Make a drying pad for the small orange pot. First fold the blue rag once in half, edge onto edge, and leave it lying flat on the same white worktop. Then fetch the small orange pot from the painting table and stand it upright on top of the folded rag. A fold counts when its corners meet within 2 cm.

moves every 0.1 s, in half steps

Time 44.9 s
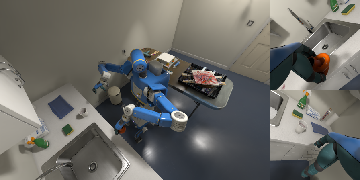C549 R397705420500600500402500480089t515494624i521598627m504599625e395680503 L457709323499600500572500570058t515492625i521420625m504419625e553650312

B556460416
Lt500468495m501513497 B556460415
B555460416
B555461417
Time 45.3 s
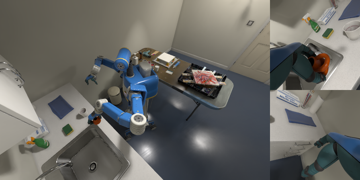C549 R367705453500600500400500504089t515494624i521598627m504599625e385680533 L401709344500600500586500550058t514492625i521420625m504419625e492650310

B553463421
B550465425
B546467431
B542470436
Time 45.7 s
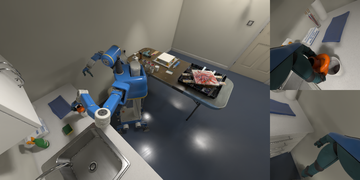C549 R349706484500600500403500524089t515494624i521598627m504599625e383680562 L361709370500600500595500532058t514492624i521420625m504419625e439650320

B538474443
B532478451
B527482460
B520487470
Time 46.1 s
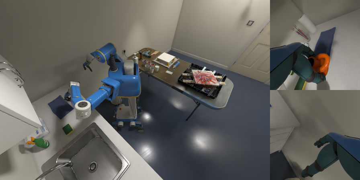C549 R339706514500600500408500540089t515494624i521598627m504599625e385680581 L332709400500600500599500516058t514492624i521420625m504419625e405650334

Lt503468495 B514492480
B507496490
hold
hold
